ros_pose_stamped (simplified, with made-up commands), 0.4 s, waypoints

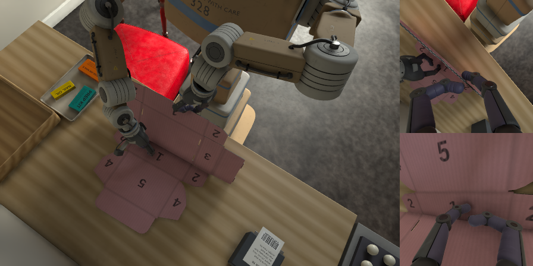R 479 -36 18, 0 32 -95, -14 -94 -31, 0, tips 0 1 146, 0 11 108. L 345 55 195, 1 -14 -99, -70 70 -10, 0, tips 0 -1 145, 0 -11 108. Base. Camera 698 216 945, -37 -13 -92, -48 88 6
right_pose: {position: {x: 0.4791, y: -0.0361, z: 0.0184}, orientation: {x: -0.985, y: 0.070, z: 0.009, w: 0.160}}
right_gripper: {position: 0.0000}
right_thumb: {thumb_x: 0.0000, thumb_y: 0.0005, thumb_z: 0.1456}
right_index: {index_x: 0.0000, index_y: 0.0108, index_z: 0.1083}
left_pose: {position: {x: 0.3454, y: 0.0554, z: 0.1954}, orientation: {x: 0.380, y: -0.922, z: 0.066, w: 0.024}}
left_gripper: {position: 0.0000}
left_thumb: {thumb_x: 0.0000, thumb_y: -0.0013, thumb_z: 0.1454}
left_index: {index_x: 0.0000, index_y: -0.0115, index_z: 0.1081}
base: {forward: 0.0000, left: 0.0000, turn_left: 0.000}

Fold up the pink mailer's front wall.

right_pose: {position: {x: 0.4771, y: -0.0372, z: 0.0131}, orientation: {x: -0.985, y: 0.075, z: 0.011, w: 0.154}}
right_gripper: {position: 0.0015}
right_thumb: {thumb_x: 0.0000, thumb_y: -0.0085, thumb_z: 0.1516}
right_index: {index_x: 0.0000, index_y: 0.0107, index_z: 0.1081}
left_pose: {position: {x: 0.2701, y: 0.0554, z: 0.1334}, orientation: {x: 0.379, y: -0.923, z: 0.065, w: 0.026}}
left_thumb: {thumb_x: 0.0000, thumb_y: -0.0003, thumb_z: 0.1454}
left_index: {index_x: 0.0000, index_y: -0.0119, index_z: 0.1088}
base: {forward: 0.0001, left: 0.0003, turn_left: 0.000}
